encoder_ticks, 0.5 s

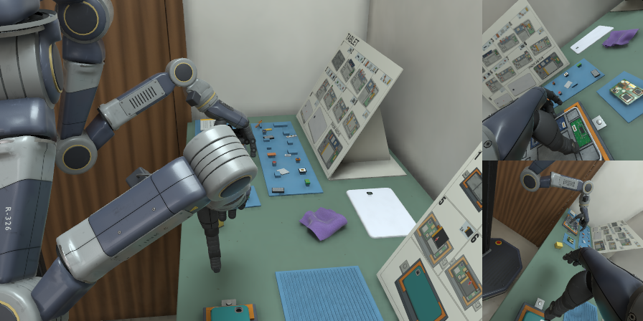R joints 83 33 -74 116 80 -105 -62, 318 -185 115, 0 9 -100, 3 100 9, 96, tips 15 -12 123, 21 106 124, 4 106 125, -13 107 122, -28 104 102. L joints 4 -11 20 123 21 -79 -19, 373 267 44, 2 -7 -100, -100 0 -2, 57, tips 15 4 124, 15 -92 126, 6 -43 74, -10 -41 66, -22 -39 60. Torso joints 582. Base. Camera 324 -816 559, 5 90 -44, 100 -7 -3
2987,2429,1201,3364,2962,858,1347,96,15,-12,123,21,106,124,4,106,125,-13,107,122,-28,104,102,2091,1926,2278,3451,2286,1153,1834,57,15,4,124,15,-92,126,6,-43,74,-10,-41,66,-22,-39,60,582,0,0,2048

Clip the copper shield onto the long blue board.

2990,2427,1200,3366,2962,857,1347,96,15,-12,123,21,106,124,4,106,125,-13,107,122,-28,104,102,2110,2183,2299,3265,2187,1083,1763,26,15,-18,124,15,-71,126,6,-43,74,-10,-41,66,-21,-39,60,582,0,0,2048
